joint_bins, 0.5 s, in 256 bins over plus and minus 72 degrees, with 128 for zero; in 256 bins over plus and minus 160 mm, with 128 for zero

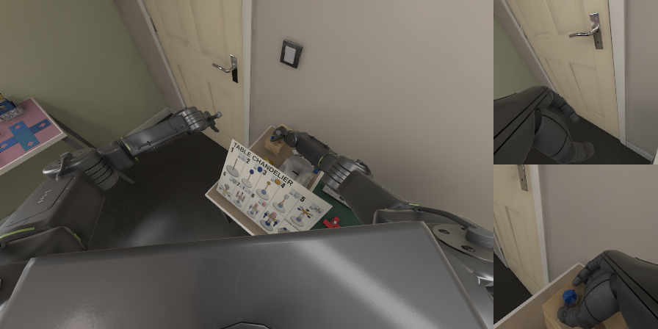R joints 41 19 -54 36 63 -13 34, 659 -194 83, 21 53 -82, 93 -37 0, 21, tips 13 16 104, 13 63 105, 5 37 62, -8 34 55, -18 33 50. L joints 58 31 -79 84 29 -54 92, 623 89 231, 11 -36 -92, -95 -30 0, 20, tips 13 -17 105, 13 -62 105, 5 -37 62, -9 -34 55, -18 -33 50. Torso joints 909. Base. Head -5 61. Camera 119 -6 781, 48 -4 -88, -9 -100 0

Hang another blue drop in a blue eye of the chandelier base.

128 128 128 128 128 128 128 62 128 125 128 128 131 128 128 128 128 128 128 128 128 128 129 128 128 128 128 128 128 128 63 128 128 128 128 128 128 128 128 128 128 128 128 128 128 128 128 128 128 128 128 128
